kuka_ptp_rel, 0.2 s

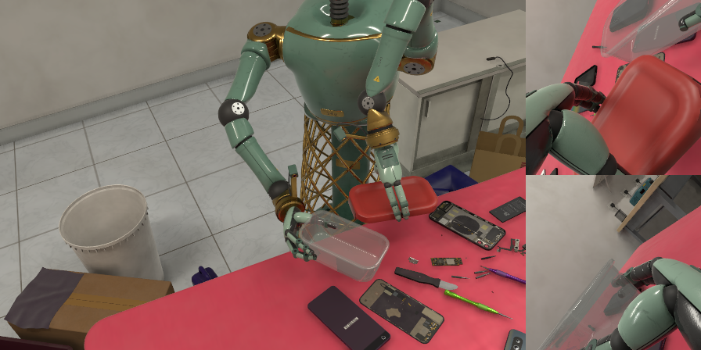R joints 74 6 54 66 125 -54 -112, 517 85 808, 27 95 13, 96 -27 0, 73, tips 12 -2 105, 18 86 105, 3 81 106. L joints 151 0 15 125 -88 -38 115, 386 195 825, -11 16 -98, -88 -47 2, 81, tips 13 13 102, 18 -96 100, 3 -94 103. Torso joints 552. Camera 1122 275 1524, -68 -34 -65, -36 93 -10

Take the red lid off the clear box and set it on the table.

R: PTP_REL {A1 -0.04, A2 0.01, A3 -0.01, A4 0.03, A5 -0.02, A6 -0.06, A7 -0.03}
R: GRIP(57.1)
L: PTP_REL {A1 -9.12, A2 -4.62, A3 -1.02, A4 -2.02, A5 -2.75, A6 -1.42, A7 14.09}
L: GRIP(80.0)
